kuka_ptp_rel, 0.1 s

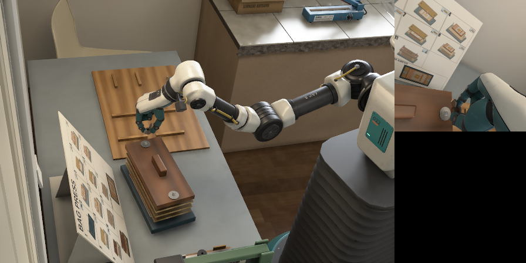R joints 73 7 63 -12 -95 20, 692 -335 184, 0 0 -100, 86 -50 0, 4, tips 16 33 124, 17 59 125, 7 45 63, -10 43 56, -22 42 51. Torso joints 242. Base. Camera 1249 703 1251, -43 -61 -67, -87 48 12

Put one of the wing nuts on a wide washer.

PTP_REL {A1 -0.13, A2 -0.06, A3 0.53, A4 -0.08, A5 -0.32, A6 -0.05}
GRIP(0.0)
SET_base({forward 0.4, left -0.5, turn_left -0.02})
